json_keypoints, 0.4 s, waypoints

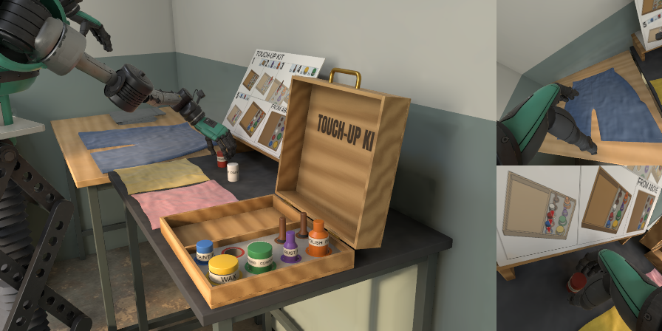R 636 -154 48, 25 9 -96, 33 -94 0, 48, tips 15 15 125, 21 78 125, 4 78 125, -12 79 122, -28 81 109. L 479 287 383, 0 0 -100, -100 1 0, 96, tips 15 12 123, 21 -106 124, 4 -106 125, -13 -107 122, -28 -104 102. Base. Camera -451 -1261 509, 70 64 -31, 66 -75 -3
{"right": {"points": [606.5, -164.9, 163.9, 625.1, -121.8, 48.4, 647.7, -185.9, 48.1], "thumb": [14.6, 15.3, 124.6], "index": [21.4, 78.0, 125.0], "middle": [4.1, 78.5, 125.2], "ring": [-12.4, 78.8, 121.6], "little": [-27.8, 80.7, 109.3]}, "left": {"points": [479.1, 287.3, 503.3, 421.2, 287.8, 383.3, 537.2, 286.7, 383.3], "thumb": [15.1, 12.0, 123.1], "index": [21.1, -105.6, 124.2], "middle": [4.0, -106.2, 125.3], "ring": [-12.6, -106.9, 121.5], "little": [-28.1, -104.4, 102.2]}, "base": [0.0, 0.0, 0.000]}

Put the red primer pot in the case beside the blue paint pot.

{"right": {"points": [606.4, -165.3, 164.1, 628.1, -130.8, 48.5, 644.6, -177.8, 48.3], "thumb": [14.6, 26.1, 124.6], "index": [21.4, 68.3, 125.0], "middle": [4.1, 68.1, 125.2], "ring": [-12.4, 68.5, 121.6], "little": [-27.8, 70.5, 109.3]}, "left": {"points": [479.1, 286.6, 504.0, 421.0, 286.6, 384.0, 537.0, 286.6, 384.0]}, "base": [-0.4, -0.4, 0.000]}
